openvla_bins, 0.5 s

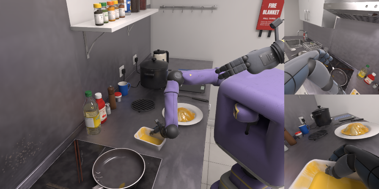R 62 219 1191, -71 43 56, 50 -27 83, 0, tips 17 30 106, 26 45 107, 7 45 107. L 272 -81 627, -46 26 85, 77 -35 53, 83, tips 17 11 104, 26 -92 107, 7 -92 107. Camera 784, -2 -88 -47

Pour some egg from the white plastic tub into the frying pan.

128 122 125 124 129 127 0 133 154 111 128 111 114 128 118 122 128 128 128 128 128 128 255 128 128 128 128 128 128 128 128 128
